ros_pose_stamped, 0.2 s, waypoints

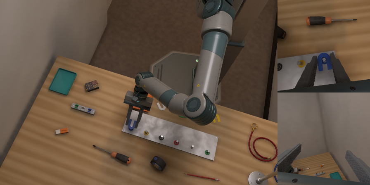R 552 -5 546, 37 93 -7, 88 -37 -31, 128. L 364 599 59, 10 51 -86, 98 -19 0, 37. Camera 392 1166 1517, -3 -45 -89, -99 -11 8
right_pose: {position: {x: 0.5517, y: -0.0047, z: 0.5457}, orientation: {x: -0.663, y: -0.311, z: -0.496, w: 0.467}}
right_gripper: {position: 0.1280}
left_pose: {position: {x: 0.3640, y: 0.5990, z: 0.0587}, orientation: {x: -0.744, y: -0.612, z: -0.209, w: 0.169}}
left_gripper: {position: 0.0367}

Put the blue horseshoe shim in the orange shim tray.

right_pose: {position: {x: 0.5518, y: -0.0049, z: 0.5456}, orientation: {x: -0.662, y: -0.311, z: -0.496, w: 0.467}}
left_pose: {position: {x: 0.3562, y: 0.5571, z: 0.0815}, orientation: {x: -0.761, y: -0.593, z: -0.209, w: 0.162}}
left_gripper: {position: 0.0005}
